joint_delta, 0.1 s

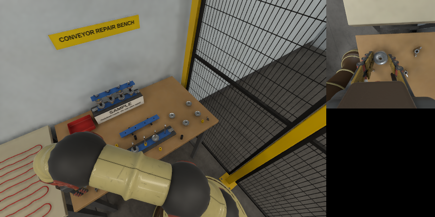R joints -60 33 31 80 0 35 -46, 339 543 39, 0 0 -100, 96 27 0, 47. Torso joints 272. Base. Camera 48 178 936, 59 -19 -78, -30 -95 1

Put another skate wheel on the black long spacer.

R513454495530500523487490 B500500500
